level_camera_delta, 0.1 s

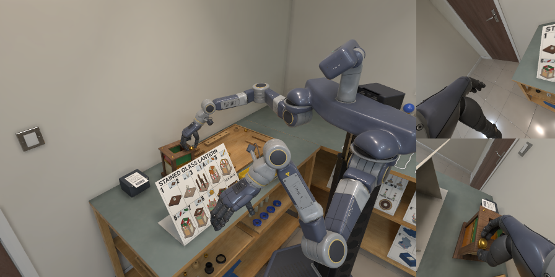R -125 753 1236, 1 100 0, -95 1 -33, 28, tips 15 26 125, 24 68 125, 6 69 126, -10 40 64, -22 40 57. L 48 600 582, 0 100 0, 97 0 26, 96, tips 15 12 123, 21 -106 124, 4 -106 125, -13 -107 122, -28 -104 102. Base. Camera 963, -2 49 87, 100 4 0

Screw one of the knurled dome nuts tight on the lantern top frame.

R500500500500467500499t500502500i500499500m500498500r500500502l500500502 L500500500 B500500500
